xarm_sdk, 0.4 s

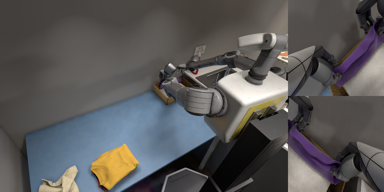R 838 -239 150, -1 1 -100, 95 32 0, 4, tips 17 43 133, 24 64 136, 6 63 135, -11 57 131. L 811 -56 150, -2 0 -100, -100 10 2, 7, tips 17 -42 133, 25 -65 135, 7 -65 135, -11 -62 132. Base. Camera -290 675 1081, 68 -33 -66, -39 -92 5
right.set_servo_cartesian([838.2, -238.8, 150.0, -179.8, -0.7, 108.7])
right.set_gripper_position(30)
right.move_thumb(17.4, 43.2, 133.3)
right.move_index(23.8, 63.6, 135.6)
right.move_middle(5.9, 62.7, 135.3)
right.move_ring(-11.1, 57.4, 131.5)
left.set_servo_cartesian([810.8, -56.0, 150.2, 179.0, -0.3, -95.6])
left.set_gripper_position(56)
left.move_thumb(17.3, -42.1, 132.7)
left.move_index(24.9, -64.8, 134.9)
left.move_middle(6.6, -65.5, 134.9)
left.move_ring(-11.4, -62.0, 131.9)
base.move(0.0, 0.0, 0.0)

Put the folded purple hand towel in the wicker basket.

right.set_servo_cartesian([829.4, -240.1, 117.2, -179.9, -0.3, 108.7])
right.set_gripper_position(0)
right.move_thumb(20.4, 68.2, 122.3)
right.move_index(21.9, 45.9, 128.6)
right.move_middle(5.8, 54.7, 131.9)
right.move_ring(-11.0, 56.9, 131.3)
left.set_servo_cartesian([803.7, -56.5, 118.9, 179.4, -0.2, -95.5])
left.set_gripper_position(0)
left.move_thumb(19.3, -65.1, 122.6)
left.move_index(23.0, -50.5, 129.7)
left.move_middle(6.3, -57.3, 131.7)
left.move_ring(-11.2, -60.5, 131.7)
